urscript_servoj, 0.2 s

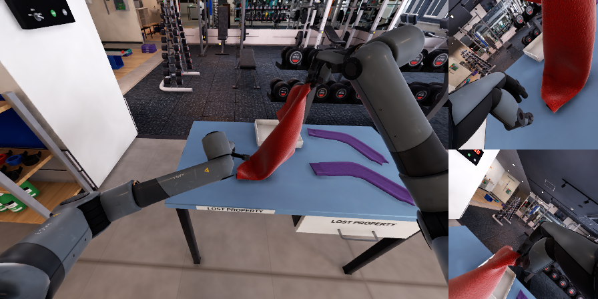R joints 52 45 -15 97 47 -69 17, 727 -209 1194, 42 15 -89, 85 29 45, 0, tips 16 34 123, 24 50 125, 6 48 125, -13 48 121. L joints 46 35 -56 100 21 -73 63, 637 42 896, 8 -2 -100, -99 8 -9, 34, tips 17 -22 123, 26 -72 125, 6 -72 124, -15 -73 121. Torso joints 640. Base. Camera 135 8 1403, 75 8 -66, 10 -99 0
servoj([0.9102, 0.7819, -0.2607, 1.6976, 0.8138, -1.1999, 0.3051]) # right
rq_move(255) # right
set_thumb([0.016, 0.034, 0.123]) # right
set_index([0.024, 0.050, 0.125]) # right
set_middle([0.006, 0.048, 0.125]) # right
set_ring([-0.013, 0.048, 0.121]) # right
servoj([0.8024, 0.6193, -0.9726, 1.7509, 0.3716, -1.2732, 1.1083]) # left
rq_move(165) # left
set_thumb([0.017, -0.022, 0.123]) # left
set_index([0.026, -0.072, 0.125]) # left
set_middle([0.006, -0.072, 0.124]) # left
set_ring([-0.015, -0.073, 0.121]) # left
set_torso([0.640])
set_base([0.000, 0.000, 0.0000])

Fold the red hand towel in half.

servoj([0.9106, 0.7823, -0.2596, 1.6978, 0.8161, -1.2012, 0.3048]) # right
set_thumb([0.021, 0.070, 0.106]) # right
set_index([0.022, 0.027, 0.113]) # right
set_middle([0.006, 0.037, 0.119]) # right
set_ring([-0.012, 0.048, 0.120]) # right
servoj([0.9088, 0.4545, -1.0317, 1.5229, 0.4078, -1.2811, 1.1488]) # left
rq_move(166) # left
set_base([0.000, 0.000, 0.0001])
